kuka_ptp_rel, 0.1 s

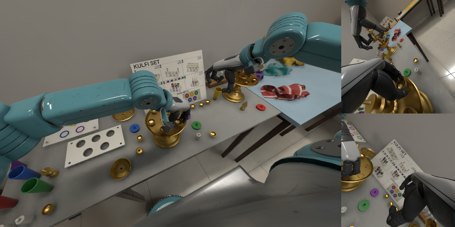R joints 42 96 -21 132 84 -64 32, 406 -350 253, 0 0 -100, 98 20 0, 34, tips 15 13 110, 15 81 111, 6 43 75. L joints 92 0 -87 99 69 -60 27, 370 -170 171, 1 0 -100, -26 97 0, 23, tips 15 -26 125, 24 -64 126, 7 -64 125. Torso joints 299. Base. Head -24 50. Camera 142 -32 531, 59 -27 -76, -41 -91 0

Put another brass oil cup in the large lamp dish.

R: PTP_REL {A1 0.01, A2 0.05, A3 -0.02, A4 0.02, A5 0.02, A6 0.04, A7 0.01}
R: GRIP(34.2)
L: PTP_REL {A1 -0.41, A2 0.01, A3 -0.32, A4 -0.01, A5 -0.49, A6 0.26, A7 0.06}
L: GRIP(8.5)
